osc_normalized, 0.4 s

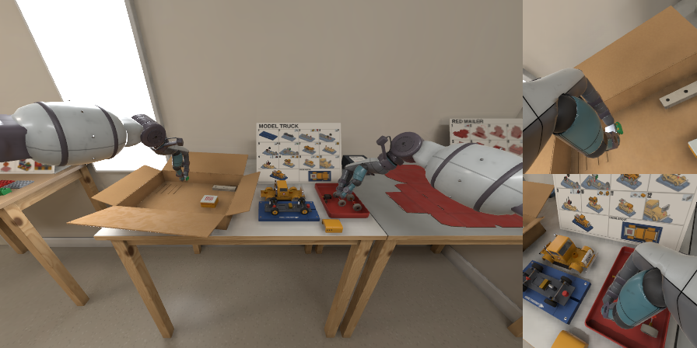R 843 -303 81, -34 54 -77, 94 20 -28, 0, tips 21 48 152, 25 65 155, 9 55 86. L 958 332 97, 0 -1 -100, -100 4 0, 4, tips 21 -41 153, 24 -77 155, 9 -54 80. Base. Head 0 28. Camera 266 0 469, 88 0 -47, 0 -100 0

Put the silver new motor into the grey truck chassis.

[0.000, 0.000, 0.000, 0.000, 0.000, 0.000, 1.00, 0.000, 0.000, 0.000, 0.000, 0.000, 0.000, 0.000, 0.000, 0.000, -0.135, -0.427, 0.289, 0.008, 0.001, 0.030, 1.00, 0.000, 0.000, 0.000, 0.000, 0.000, 0.000, 0.000, -0.006, -0.003, 0.000, 0.000, 0.000, 0.000, 0.000]
